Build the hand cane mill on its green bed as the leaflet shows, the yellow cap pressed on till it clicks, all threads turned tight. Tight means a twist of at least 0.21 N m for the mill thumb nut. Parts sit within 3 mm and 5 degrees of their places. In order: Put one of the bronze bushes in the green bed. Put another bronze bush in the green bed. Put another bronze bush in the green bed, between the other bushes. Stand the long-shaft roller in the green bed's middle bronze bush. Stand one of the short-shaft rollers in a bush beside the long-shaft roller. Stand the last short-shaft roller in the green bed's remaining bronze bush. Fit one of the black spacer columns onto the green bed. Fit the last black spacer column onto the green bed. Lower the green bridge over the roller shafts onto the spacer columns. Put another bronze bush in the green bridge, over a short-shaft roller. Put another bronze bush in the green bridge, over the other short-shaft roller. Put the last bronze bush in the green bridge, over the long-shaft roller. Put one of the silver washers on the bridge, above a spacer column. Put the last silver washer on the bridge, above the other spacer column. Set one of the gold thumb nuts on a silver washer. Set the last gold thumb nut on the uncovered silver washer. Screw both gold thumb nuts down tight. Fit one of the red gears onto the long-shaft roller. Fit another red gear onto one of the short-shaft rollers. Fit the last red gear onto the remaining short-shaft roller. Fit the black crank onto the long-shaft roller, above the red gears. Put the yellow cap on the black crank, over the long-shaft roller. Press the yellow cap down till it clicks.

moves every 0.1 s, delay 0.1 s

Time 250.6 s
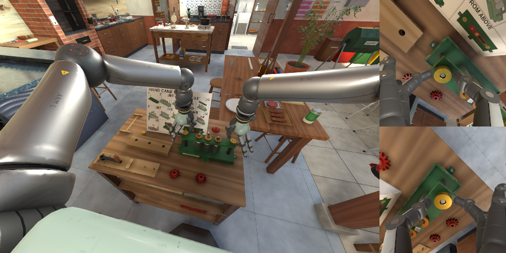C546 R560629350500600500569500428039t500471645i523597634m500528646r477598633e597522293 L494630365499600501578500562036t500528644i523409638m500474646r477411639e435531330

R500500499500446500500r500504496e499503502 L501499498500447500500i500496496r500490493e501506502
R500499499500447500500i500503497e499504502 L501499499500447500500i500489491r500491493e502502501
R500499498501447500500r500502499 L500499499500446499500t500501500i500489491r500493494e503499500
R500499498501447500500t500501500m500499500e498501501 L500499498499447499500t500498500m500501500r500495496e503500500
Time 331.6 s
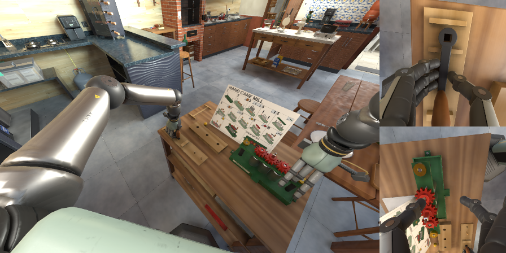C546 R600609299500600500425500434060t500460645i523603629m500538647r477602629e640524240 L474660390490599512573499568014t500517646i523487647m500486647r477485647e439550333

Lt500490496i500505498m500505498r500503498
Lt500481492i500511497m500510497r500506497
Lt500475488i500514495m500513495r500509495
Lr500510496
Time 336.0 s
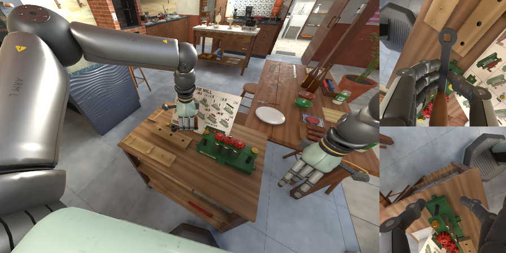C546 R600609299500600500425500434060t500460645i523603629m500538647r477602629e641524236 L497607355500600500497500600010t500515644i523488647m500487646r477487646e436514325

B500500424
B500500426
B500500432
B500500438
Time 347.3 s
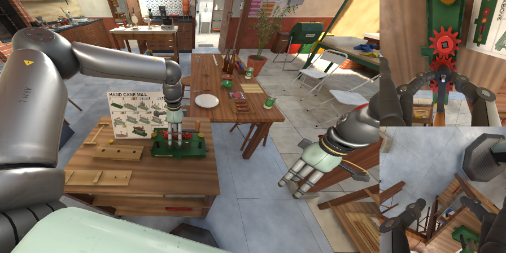C546 R600609299500600500425500434060t500460645i523603629m500538647r477602629e640524240 L484621361500600500502500600021t500521644i523406637m500482646r477407637e425522325

hold
L499499499500501500500t500484494i500504502m500526488r500502501
Lt500490497i500505503m500517494r500502501
Lt500491497m500516494r500500499
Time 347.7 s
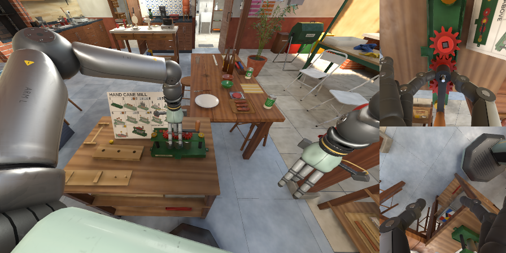C546 R600609299500600500425500434060t500460645i523603629m500538647r477602629e640524240 L484621361500600500502500600022t500521644i523412640m500482646r477413641e425522325

Li500504502r500497498
Li500502501r500495497
hold
Li500501500
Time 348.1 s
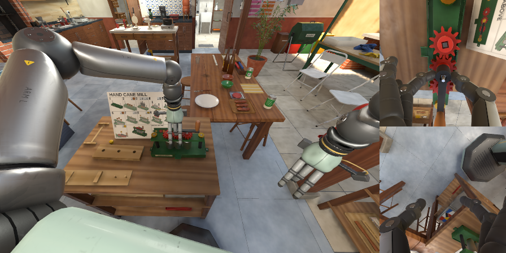C546 R600609299500600500425500434060t500460645i523603629m500538647r477602629e640524240 L484621362500600500502500600023t500522644i523417643m500482646r477415643e425522325

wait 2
Lt500495498m500508497
Lt500499500i500499500m500501500r500501500
Lt500501500m500499500
hold
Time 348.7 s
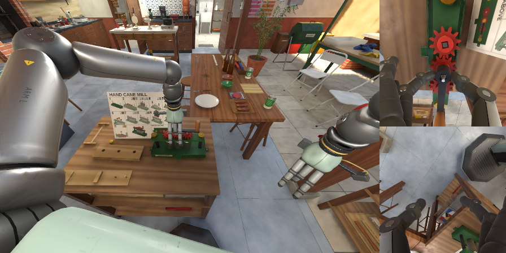C546 R600609299500600500425500434060t500460645i523603629m500538647r477602629e640524240 L484621362500600500502500600025t500522645i523417643m500480647r477414642e425522325

Lt500501500m500500499
Lt500501500m500499500
Lt500505500i500499499m500495500r500494496
Lt500507500i500490494m500493500r500491495
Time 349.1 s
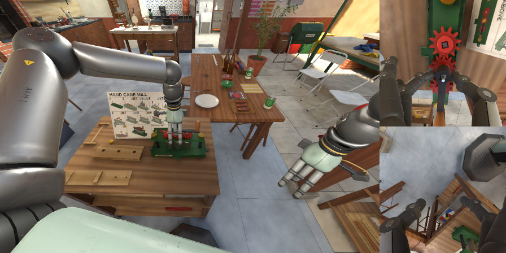C546 R600609299500600500425500434060t500460645i523603629m500538647r477602629e640524240 L484621362500600500502500600028t500524645i523417643m500479647r477418644e425522325

Lt500505500i500485490m500495500r500485490
Lt500502500i500485490r500487491
L499491499t500499500i500492494m500501500r500487490
L497477499i500494495m500501500
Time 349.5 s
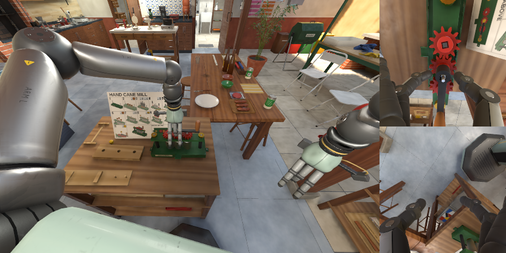C546 R600609299500600500425500434060t500460645i523603629m500538647r477602629e640524240 L484620361500600500502500600038t500529645i523402633m500473647r477405635e425521325

L485475500500505500500r500493494
L464488503501512500500i500497497e476491489
L450503505500517500500i500498498e468497488
L447511506500519499500e468503488
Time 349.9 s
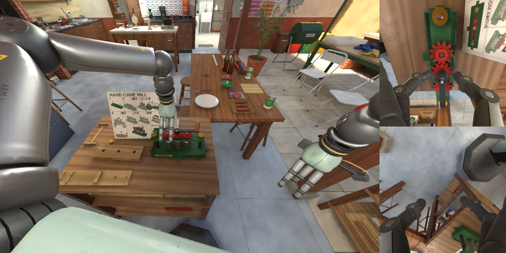C546 R600609299500600500425500434060t500460645i523603629m500538647r477602629e640525240 L471615363500600500518500598036t500528645i523400631m500474647r477398630e415518320

L448514506500518500500i500497497
L449514506501518500500e470513490
L450513506501518500500e469517490
L449514505500517500500e472517489
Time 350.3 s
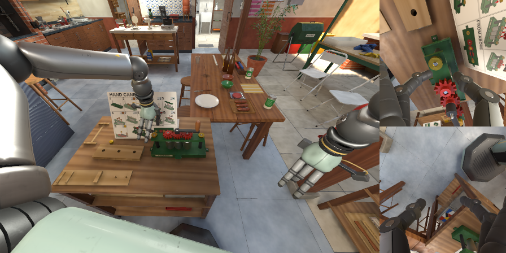C546 R600609299500600500425500434060t500460645i523603629m500538647r477602629e641524240 L452621365501600500541500591036t500528645i523400631m500474647r477398630e404521316

L450514505501517501500e474519489
L450514505501518501500
L450515506501518500500e479518489
L450514506501517500500e482518490
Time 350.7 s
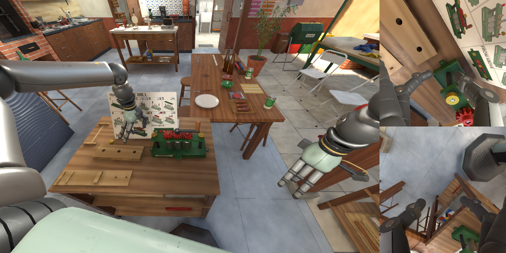C546 R600609299500600500425500434060t500460645i523603629m500538647r477602629e641524240 L427628368501600500566499575036t500528645i523400631m500474647r477398630e389530309

L450514505500517501500e485516491
L450514505501518501500e487516492
L450514505501518500500e489515493
L450514505501518500500e492515495
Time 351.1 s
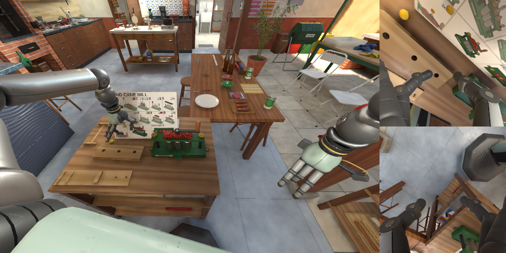C546 R600609300500600500425500434060t500460645i523603629m500538647r477602629e641524240 L405635370501600500584499555036t500528645i523400631m500474647r477398630e382537304

L451514505501518501500e495512497
L451514506501518501500e498512500
L453516505501517501500e501515504
L453520504501517501500e503514506
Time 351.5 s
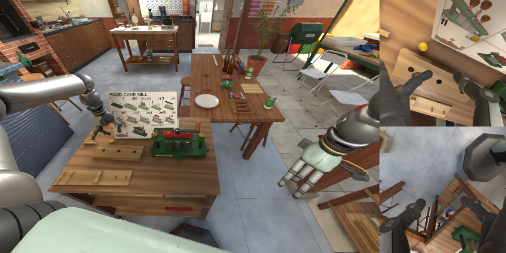C546 R600609300500600500425500434060t500460645i523603629m500538647r477602629e641524240 L383642373500600500595500531036t500528645i523400631m500474647r477398630e381543304

L463523504501513500500e507514509
L480525502500507500500e507517510
L492520500500503501500
L500508500
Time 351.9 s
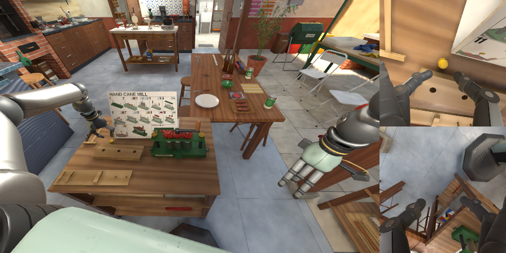C546 R600608299500600500425500434060t500460645i523603629m500538647r477602629e641524240 L372651374501600500598499518036t500528645i523400631m500474647r477398630e383548306

hold
hold
hold
hold
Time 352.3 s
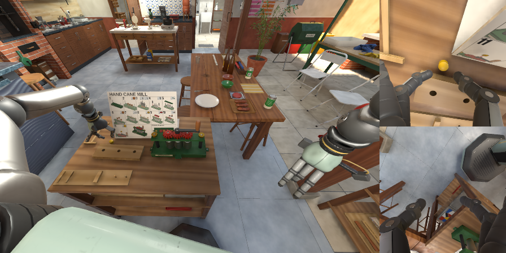C546 R600608300500600500425500434060t500460645i523603629m500538647r477602629e641524240 L372652374500600500598500518036t500528645i523400631m500474647r477398630e383549307

hold
L502498499
hold
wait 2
L501512497
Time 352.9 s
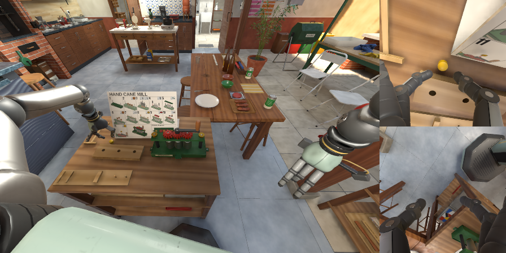C546 R600608300500600500425500434060t500460645i523603629m500538647r477602629e641524240 L372652374500600500598500518036t500528645i523400631m500474647r477398630e383549307

L500525496
L500526497
L500519499
L501510499
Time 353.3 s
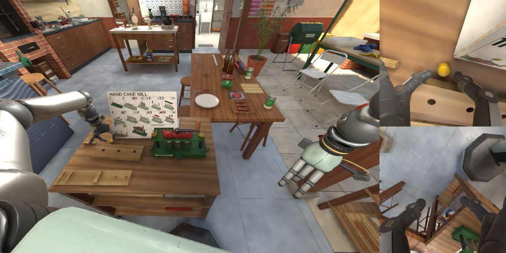C546 R600608300500600500425500434060t500460645i523603629m500538647r477602629e641524240 L372661374500600500598500518036t500528645i523400631m500474647r477398630e385554308

hold
hold
Lt500498500i500498498m500501500
Lt500495500m500505500
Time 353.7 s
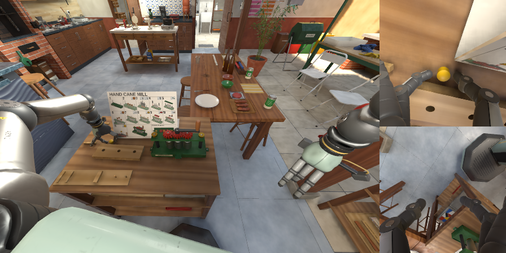C546 R600608300500600500425500434060t500460645i523603629m500538647r477602629e641524240 L372662374500600500598500518036t500528645i523400632m500474646r477398630e385554308

Lt500492500m500508500
Lt500490500i500497497m500511500
Lt500498499m500503499
Lt500491497i500499499m500513496r500503502
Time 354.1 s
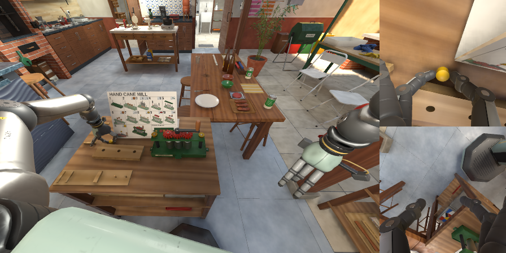C546 R600608300500600500425500434060t500460645i523603629m500538647r477602629e641524240 L372662374500600500598500518022t500520645i523401632m500481646r477398630e385554308

Lt500484494i500501501m500523490r500506505
Lt500479491i500504503m500529486r500506505
Li500506504r500506505
Li500506504r500506505
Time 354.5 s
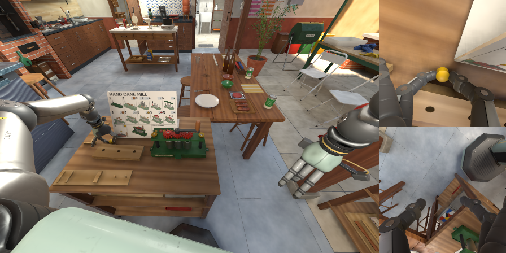C546 R600608300500600500425500434060t500460645i523603629m500538647r477602629e641524240 L372663374500600500598500518017t500518644i523406636m500483645r477404635e385554308

Lt500481492i500507504m500528486r500507505
Li500507504r500507504
Li500507504r500504503
L501496499i500507504r500505503
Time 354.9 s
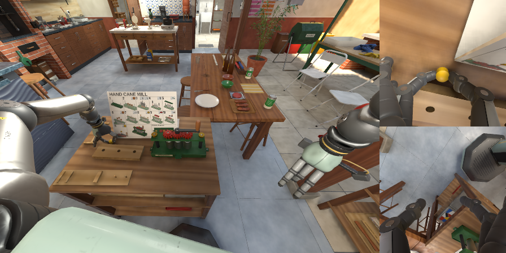C546 R600608300500600500425500434060t500460645i523603629m500538647r477602629e641524240 L372663374500600500598500518017t500518644i523414641m500483645r477412640e385554308

L501483499i500507504r500505503
L504469497i500507503r500502501
L516463492500495499500r500502501
L529465487500489500500
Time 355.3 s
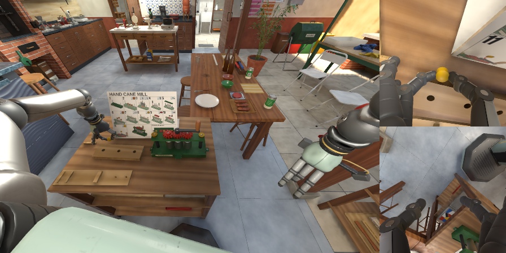C546 R600608299500600500425500434060t500460645i523603629m500538647r477602629e641524240 L376652372501600500598499521017t500518644i523422645m500483645r477415642e381549304

L538471484500486500500
L544476483499484500500r500502501
L545479484499484500500
L546478486499484499500
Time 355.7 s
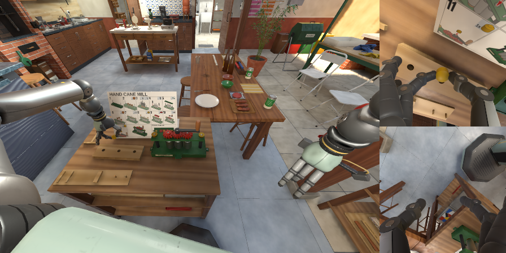C546 R600608300500600500425500434060t500460645i523603629m500538647r477602629e641524240 L391643367500600501592500540017t500518644i523423645m500483645r477417643e377546299

L546478486499484499500e503491503
L546479487500485500500r500502501
L546480489500484500500e510489511
L547479490499484499500e514483514
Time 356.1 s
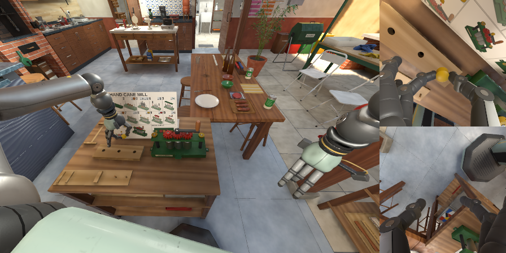C546 R600609300500600500425500434060t500460645i523603629m500538647r477602629e641524241 L414633361500600501578500563017t500518644i523423645m500483645r477418644e378542300

L547479491499484499500e518478516
L548479492499484499500e521478517
L548480493499484500500e524477518
L548480494499484500500e527480520
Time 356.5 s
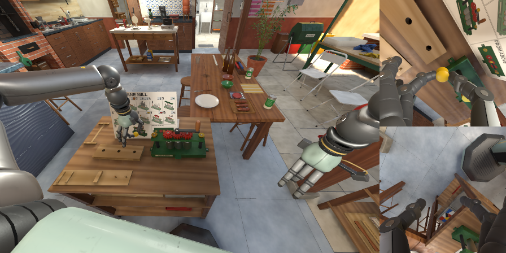C546 R600609300500600500425500434060t500460645i523603629m500538647r477602629e641524240 L435624359500600501560500580017t500518644i523423645m500483645r477419644e386532307

L549482496499483499500e529483520
L549484497500483499500e533480519
L549484499500484500500e536482519
L548483500500484500500e537485518
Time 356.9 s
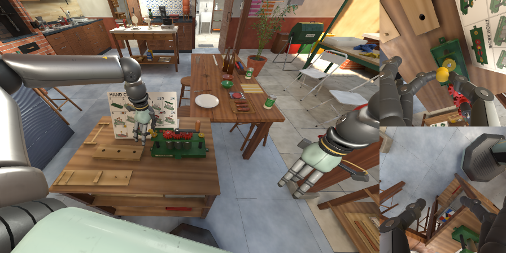C546 R600609300500600500425500434060t500460645i523603629m500538647r477602629e641524240 L456617358500600501539500592017t500518644i523423645m500483645r477419644e400524315

L549484501499483499500e541481515
L549485502499483499500e543482514
L548488504500483500500e543491514
L546492505501484500500e543493512
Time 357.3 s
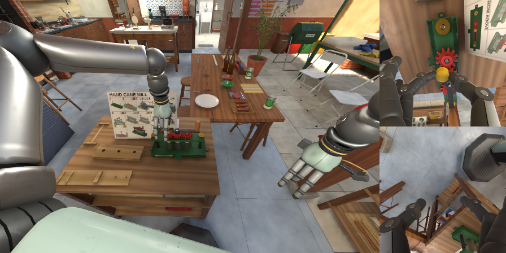C546 R600609300500600500425500434060t500460645i523603629m500538647r477602629e640524240 L475611359500600500517500599017t500518644i523423645m500483645r477419644e413518320

L534499503502488500500e534492507
L520504502504493500500e521495503
L508503500504497500500e510500502
L500500499
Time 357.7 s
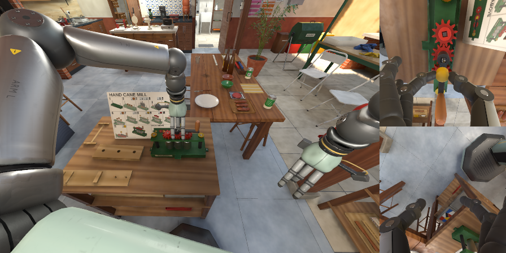C546 R600609299500600500425500434060t500460645i523603629m500538647r477602629e640524240 L488611361498600505501495600017t500518644i523423645m500483645r477419644e428515323

hold
hold
hold
hold
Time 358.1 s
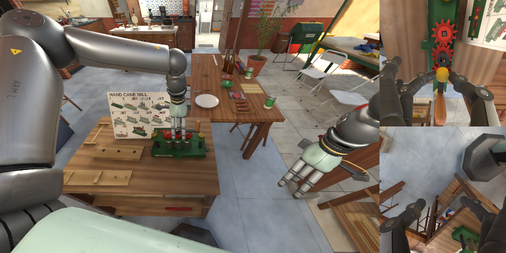C546 R600609299500600500425500434060t500460645i523603629m500538647r477602629e640524240 L488611361499600505501495600017t500518644i523423645m500483645r477419644e428515323

L498500499
L497500499
hold
hold
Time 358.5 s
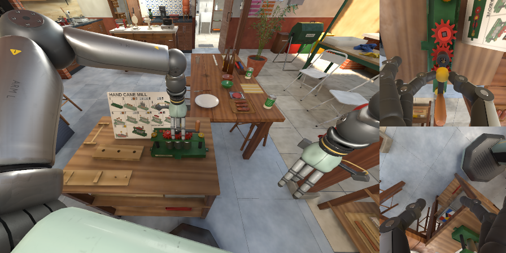C546 R600609299500600500425500434060t500460645i523603629m500538647r477602629e640524240 L488612361499600505501495600017t500518644i523423645m500483645r477419644e427515323

hold
L493500500
L487502500
L488506500
L494509500
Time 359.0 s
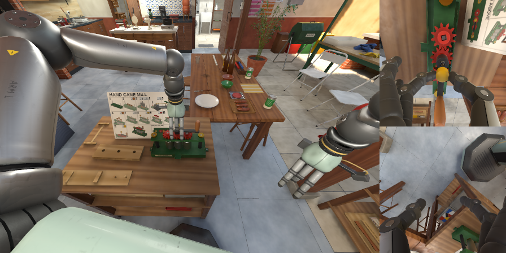C546 R600609299500600500425500434060t500460645i523603629m500538647r477602629e640524240 L485612362499600505501495600017t500518644i523423645m500483645r477419644e424516323

L498511499
L499510499
L499506499
hold
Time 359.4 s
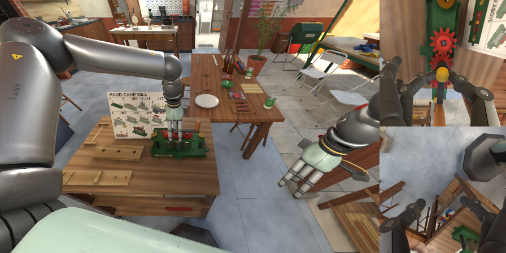C546 R600609299500600500425500434060t500460645i523603629m500538647r477602629e640524240 L484617362499600505501495600017t500518644i523423645m500483645r477419644e424519324

hold
hold
Lt500486495m500522491
Lt500495499m500508498
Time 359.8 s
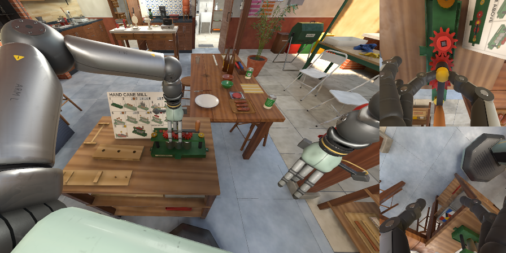C546 R600609299500600500425500434060t500460645i523603629m500538647r477602629e640524240 L484617362499600505501495600017t500518644i523423645m500483645r477419644e424519324

Lt500501500m500500501
Lm500499500
Lt500500499
Lt500500499m500500499
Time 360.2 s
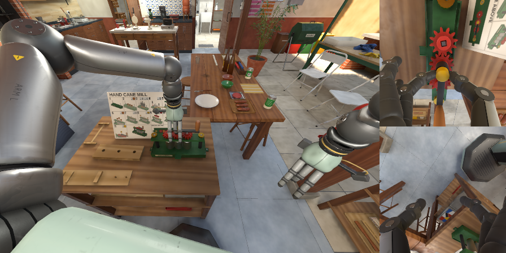C546 R600609299500600500425500434060t500460645i523603629m500538647r477602629e640524240 L484617362499600505501495600021t500520644i523423645m500481646r477419644e424519324

Lt500503500i500498499m500498500r500499499
Lm500497500
Lt500503500
Li500490495r500491495
L499498499t500502500i500487493m500499500r500487492
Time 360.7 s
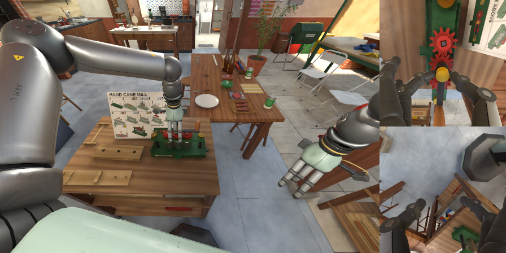C546 R600609299500600500425500434060t500460645i523603629m500538647r477602629e640524240 L484617362499600505501495600027t500523644i523421644m500478646r477418643e424519324

L499491499499500500500t500502501i500483490m500499501r500487491
L499484499497500499500i500486490r500488491
L498481499497500499500i500490493r500491493
L498483499497500499500i500494495m500499500
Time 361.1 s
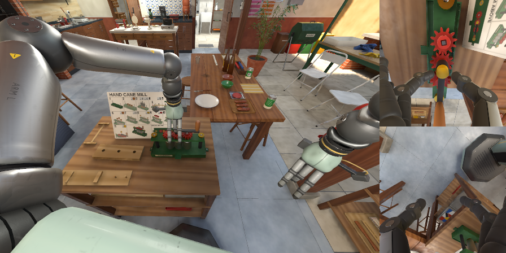C546 R600609299500600500425500434060t500460645i523603629m500538647r477602629e640524240 L484614362499600503501497600030t500525645i523404635m500477647r477404634e424517323

L498490499r500497497
L498496499
L499499499i500499499
Lt500498500m500502500r500499499
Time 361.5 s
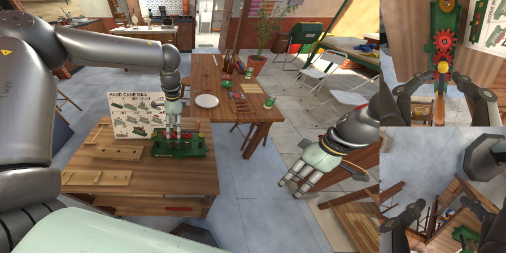C546 R600609299500600500425500434060t500460645i523603629m500538647r477602629e640524240 L484609362500600500501500600031t500525645i523398630m500476647r477398629e424515322

Lt500495500m500505500
Lt500495500m500505500
Lt500495500m500505500
Lt500495500m500505500
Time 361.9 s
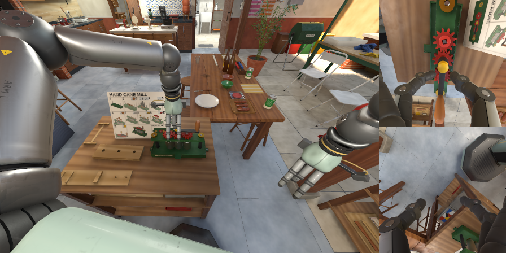C546 R600609299500600500425500434060t500460645i523603629m500538647r477602629e640524240 L484609362500600500501500600022t500521645i523398629m500481647r477398629e424515322

Lt500495500m500505500
Lt500495500m500505500
Lt500495500m500505500
Lt500495500m500505500
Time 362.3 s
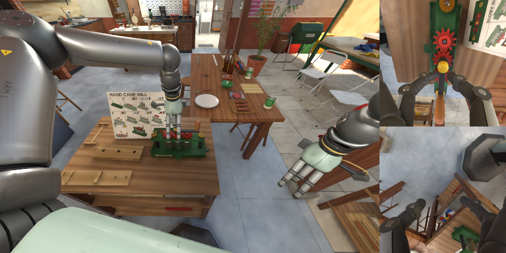C546 R600609299500600500425500434060t500460645i523603629m500538647r477602629e640524240 L484609362500600500501500600011t500515645i523398629m500487647r477398629e424515322

Lt500495500m500506500
Lt500495500m500506500
Lt500495500m500506500
Lt500495500
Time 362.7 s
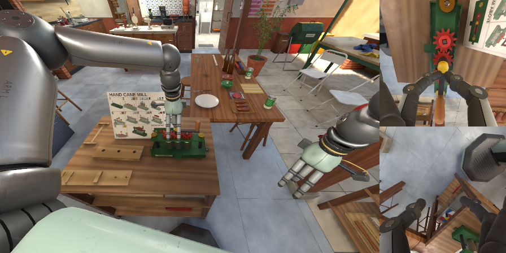C546 R600609299500600500425500434060t500460645i523603629m500538647r477602629e640524240 L484609362500600500501500600000t500510645i523398629m500493647r477398629e424515322

Lt500495498i500501501m500509496
Lt500481490i500504504m500528483r500501502
Lt500486493i500506505m500523488r500506505
Lt500493497i500506505m500511495
L499500499t500498499i500506505m500504498r500506505
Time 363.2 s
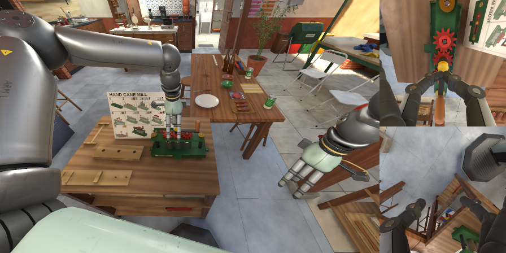C546 R600609299500600500425500434060t500460645i523603629m500538647r477602629e640524240 L484609362500600500501500600000t500507644i523402633m500495647r477401632e424515322

L499506499t500499499i500506505r500506505
L499511499i500505503r500507505
L498510499i500500499r500506504
L498507499i500498498m500504498r500503502
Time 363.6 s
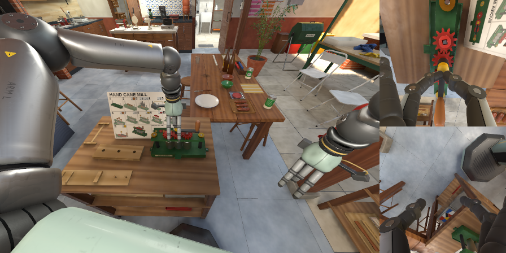C546 R600609299500600500425500434060t500460645i523603629m500538647r477602629e640524240 L484612362500600500501500600000t500509645i523409638m500495647r477408638e424517323

L499506499i500501501
L499509499i500503502
L499511500t500495498i500502501m500507498r500498499e504502502
L498512500i500498498r500496497e504503502
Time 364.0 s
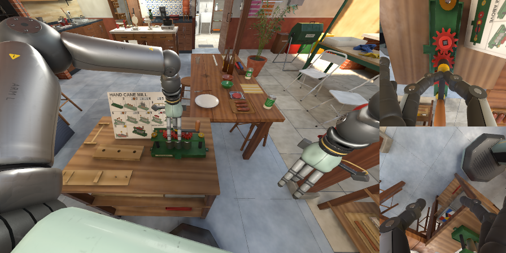C546 R600609300500600500425501434060t500460645i523603629m500538647r477602629e640524241 L484613362500600500501500600000t500509645i523408638m500496645r477410639e424518324

L498512500t500494498i500495497r500495497
L498511500i500495497r500496497
L498505500i500497498m500508498r500497498
L498497500r500497497
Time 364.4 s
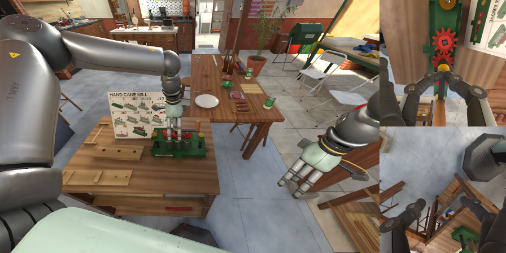C546 R600609300500600500425501434060t500460645i523603629m500538647r477602629e640524242 L484613363500600501501499600000t500509645i523405635m500496645r477404635e424517324

L498491499t500493498i500499499
L499486498t500493498m500510496
L499488497t500492497m500512495
L499495498i500501500m500513494r500496497
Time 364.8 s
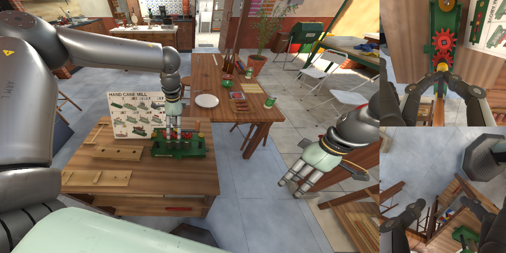C546 R600609299500600500425500434060t500460645i523603629m500538647r477602629e640524240 L484610361500600500501500600000t500508645i523404634m500495646r477405636e424515322

Lt500491496i500501501m500514493
Lt500490496i500501501m500515493r500497497
Lt500489495i500501501m500516492
Lt500492496i500506504m500513494r500503502
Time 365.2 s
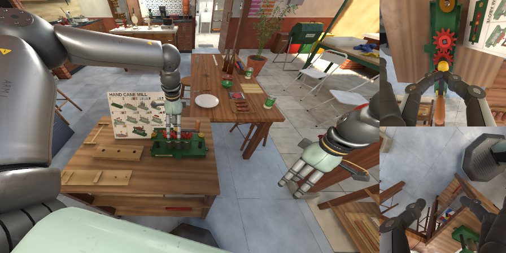C546 R600609299500600500425500434060t500460645i523603629m500538647r477602629e640524240 L484609362500600500501500600000t500508645i523404635m500495647r477403634e424515322

L499492498t500495497i500504503m500509495r500502502
L499480498t500507499i500498499m500496498r500499499
L496470498t500503500i500491493m500497500r500495496
L490462497t500507500i500491492m500491501e499473485
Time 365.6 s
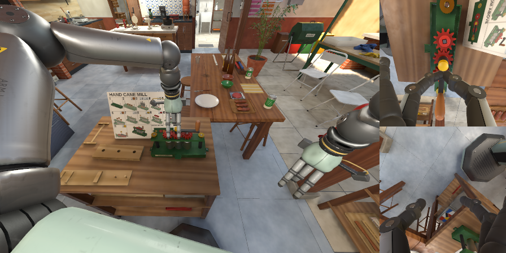C546 R600609299500600500425500434060t500460645i523603629m500538647r477602629e640524240 L484604361500600500501500600000t500510644i523405636m500494645r477403634e423512320

L481463496t500508501i500496496m500489502r500493494e493472481
L471468494t500511501m500488501r500496496e484481482
L469477494500500501500t500511500i500495496m500489500
L474483495t500512500m500489500r500499499
